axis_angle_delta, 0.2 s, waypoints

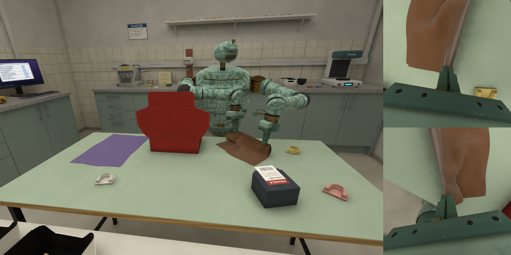R 388 89 72, 15 8 -98, 70 -71 5, 2. L 535 224 71, -1 -13 -99, -70 71 -8, 2. Base. Camera 1446 -8 487, -92 -15 -35, -15 99 -2

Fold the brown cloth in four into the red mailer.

right position: -2.2 2.2 -2.8; rotation: 0.75 0.66 -0.04 2.5; gripper: 0.0
left position: -2.1 2.2 -2.8; rotation: 0.72 0.69 -0.02 2.7; gripper: 0.0
base: 0.0 0.0 0.0
